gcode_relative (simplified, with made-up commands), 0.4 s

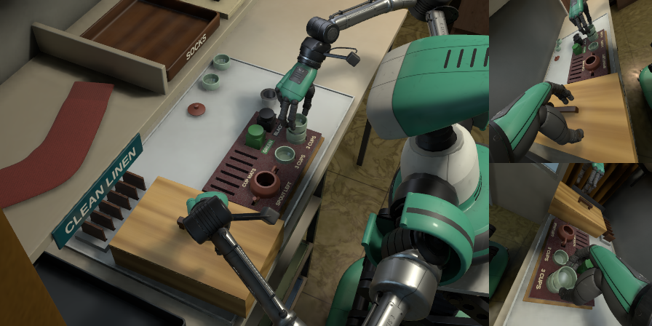R 433 -123 903, -5 3 -100, 34 94 1, 44, tips 15 17 124, 24 75 126, 7 75 125, -10 43 56, -22 42 51. L 467 293 957, 0 0 -100, -43 90 0, 62, tips 15 -8 124, 24 -85 126, 6 -85 125, -10 -40 66, -21 -40 59. Base. Camera 202 840 1866, 24 -61 -76, -93 -36 0

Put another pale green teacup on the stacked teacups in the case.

T1 G91 G1 X0.7 Y0.3 Z-6.9 A0.0 B0.0 C0.0 S28.8
T2 G91 G1 X0.0 Y0.0 Z0.0 A0.0 B0.0 C0.0 S61.7
